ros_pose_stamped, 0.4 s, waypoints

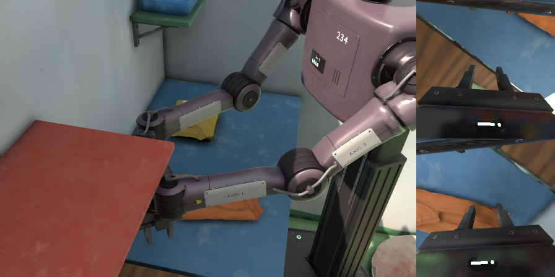R 586 -56 104, 0 0 -100, 100 0 0, 44. L 586 55 104, 0 0 -100, -100 0 0, 44. Base. Camera 734 724 987, -29 -71 -64, -93 36 2
right_pose: {position: {x: 0.5862, y: -0.0559, z: 0.1038}, orientation: {x: 0.707, y: 0.707, z: 0.000, w: 0.001}}
right_gripper: {position: 0.0441}
left_pose: {position: {x: 0.5858, y: 0.0552, z: 0.1036}, orientation: {x: 0.708, y: -0.707, z: 0.001, w: 0.001}}
left_gripper: {position: 0.0436}
base: {forward: 0.0000, left: 0.0000, turn_left: 0.000}

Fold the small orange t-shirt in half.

right_pose: {position: {x: 0.5881, y: -0.0566, z: 0.1025}, orientation: {x: 0.707, y: 0.707, z: 0.000, w: 0.000}}
left_pose: {position: {x: 0.5876, y: 0.0552, z: 0.1027}, orientation: {x: 0.708, y: -0.707, z: -0.001, w: 0.001}}
base: {forward: 0.0297, left: 0.0152, turn_left: -0.193}
